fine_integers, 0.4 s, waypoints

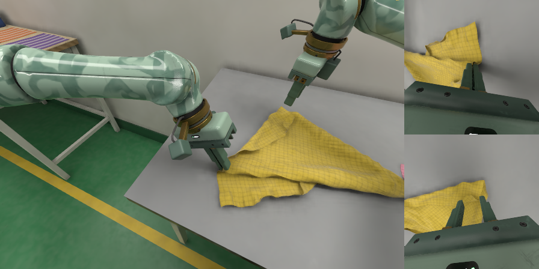R 637 -244 231, 8 0 -100, 74 -67 6, 35. L 467 -48 172, -20 -46 -86, 36 78 -51, 2. Base. Head 0 48. Camera 267 0 489, 67 0 -74, 0 -100 0
63704,-24351,23075,28425,12563,1196,3500,46658,-4774,17167,-6221,-28702,7834,184,0,0,0,-3,8362

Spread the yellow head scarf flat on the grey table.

62961,-25307,23148,28034,13256,1070,3500,46660,-4771,17169,-6219,-28707,7828,501,3,0,2,-6,8346
